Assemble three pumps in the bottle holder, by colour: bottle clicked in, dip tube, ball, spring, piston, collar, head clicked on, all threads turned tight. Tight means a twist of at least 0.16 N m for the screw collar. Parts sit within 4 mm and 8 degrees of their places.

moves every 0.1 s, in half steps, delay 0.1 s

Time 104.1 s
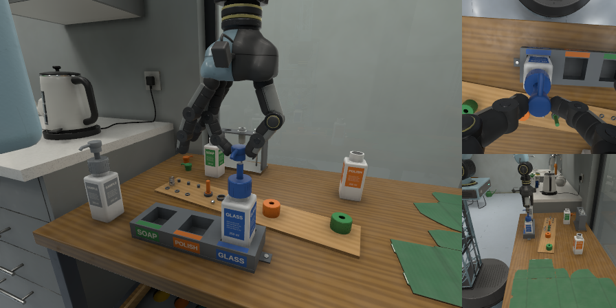C519 R504530346500600500406500534021t500477675i530595676m500521678r470608671e480354309

R501504496502500502500
R503506494503502504500
R505506493503502504500
hold
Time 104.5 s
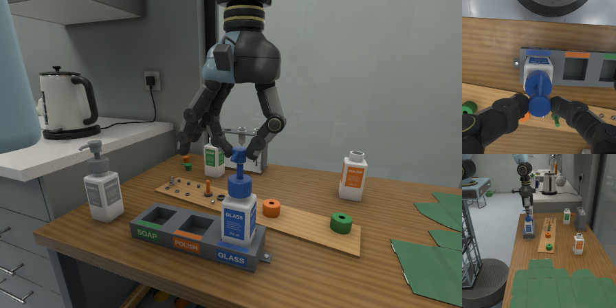C519 R505531346498600501406498535021t500477675i530595676m500521678r470608671e483354308

R498502500
R498502502
R500504502
R502504502
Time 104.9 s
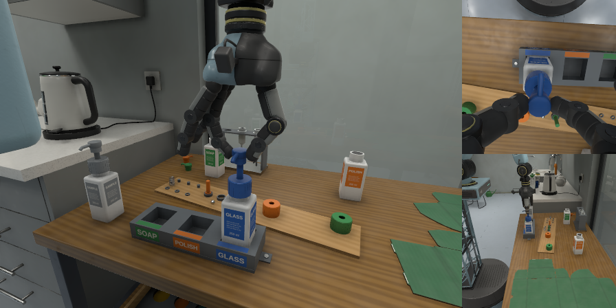C519 R505532346498600502406497535021t500477675i530595676m500521678r470608671e484354308

R500504500
R500504500
hold
R500502500
